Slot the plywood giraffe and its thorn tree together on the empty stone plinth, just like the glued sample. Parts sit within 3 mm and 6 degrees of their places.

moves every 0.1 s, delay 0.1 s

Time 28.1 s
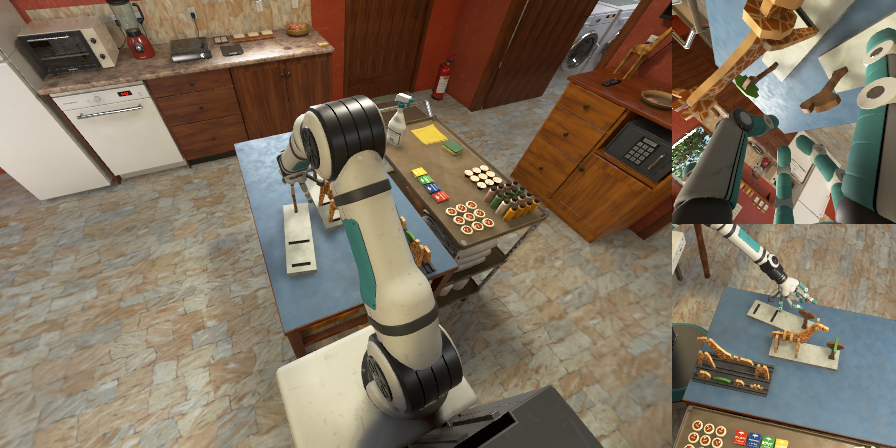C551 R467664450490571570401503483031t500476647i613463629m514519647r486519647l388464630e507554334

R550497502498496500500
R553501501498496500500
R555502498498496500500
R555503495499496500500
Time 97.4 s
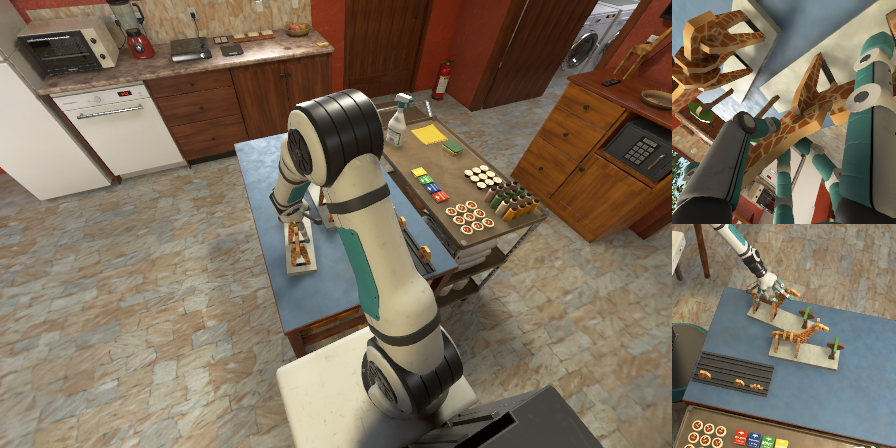C551 R462683414493582557401502485025t500480647i611464631m512516646r488516647l389464631e500550326

R503482496501500500500
R503477494
R504474491500500499500
R507475488499499498500t500498500m501502501r499502500
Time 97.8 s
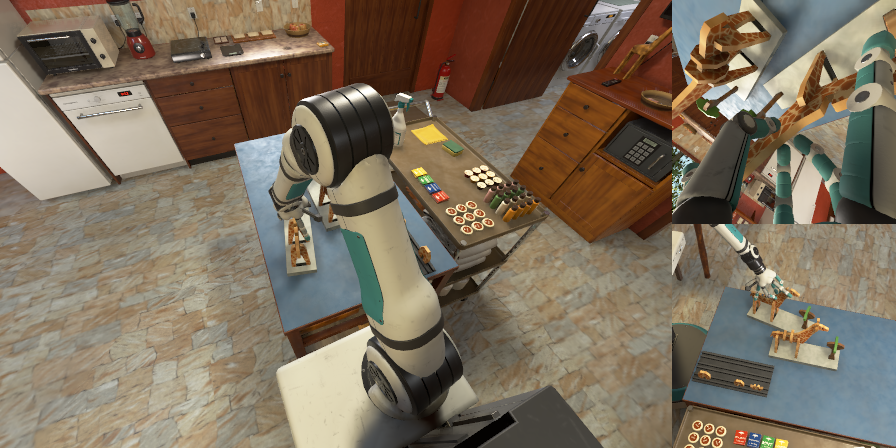C551 R463675412493581558401502485025t500480647i611464631m512516646r488516647l388464630e504545320

R512481484498498496500
R520490485497497495500m501501500
R528500491496496494500
R537508503497497495500
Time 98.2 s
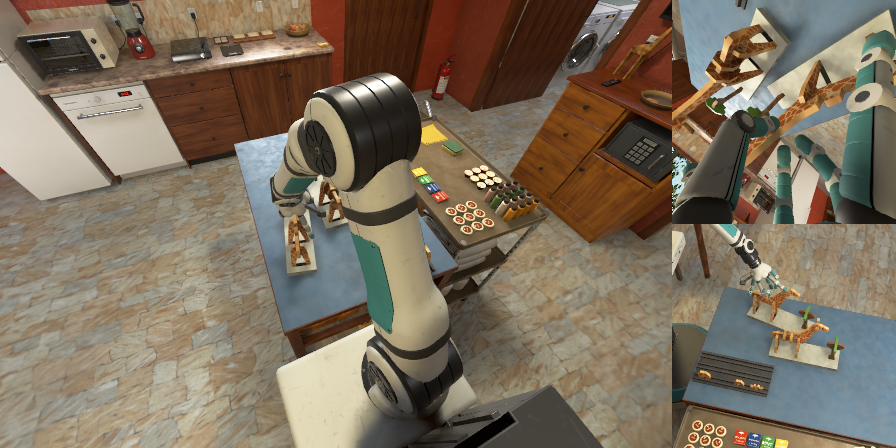C551 R469668407496583555402507481028t500478647i611464631m513518647r487518647l388464630e509540315

R543513514497497497500
R546515521
R548516522499498500500
R549515520499498501500
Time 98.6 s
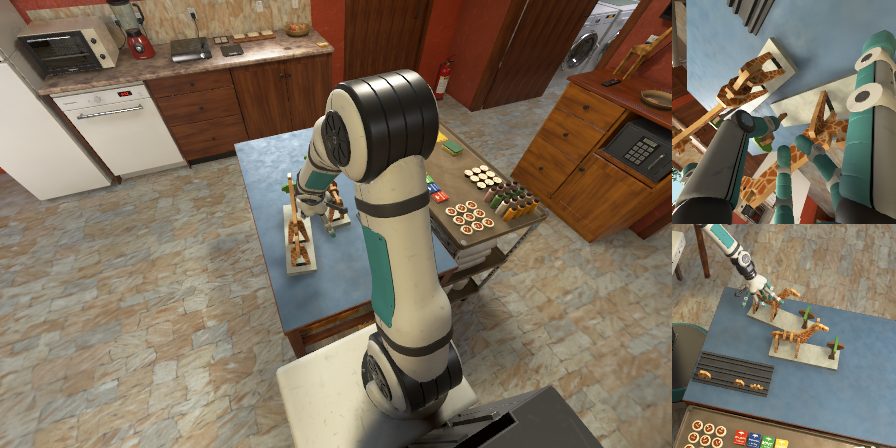C551 R487675413497586552403510477028t500478647i611464631m513517646r487518647l388464630e514543322

R550515517500498501500
R551514514500498501500
R550514512500498501500
R550513510501498501500
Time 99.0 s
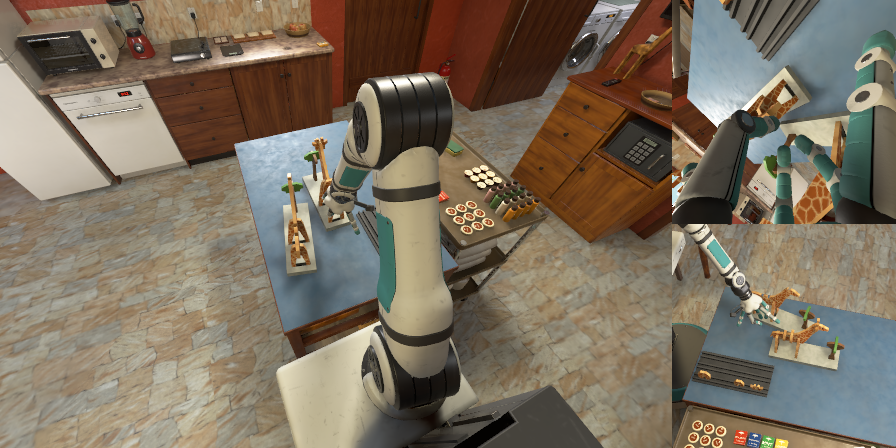C551 R507682420493586551404508473028t500478647i611464631m513517646r487518647l388464630e523546329

R551513509
R552513508502499501500
R552514509502498501500
R551514512502498501500
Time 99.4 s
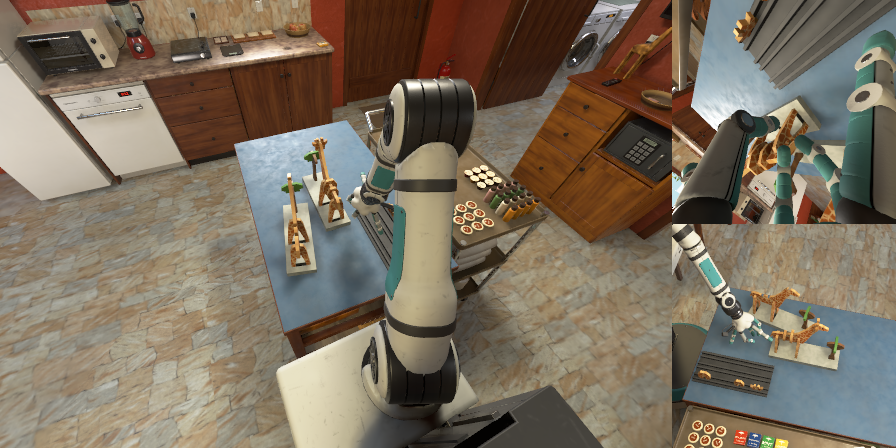C551 R529688424491585551405507471028t500478647i611464631m513517646r487518647l388464630e534551335

R550516513501498502500
R549519512500498502500
R549521508499497502500
R547522503499497502500
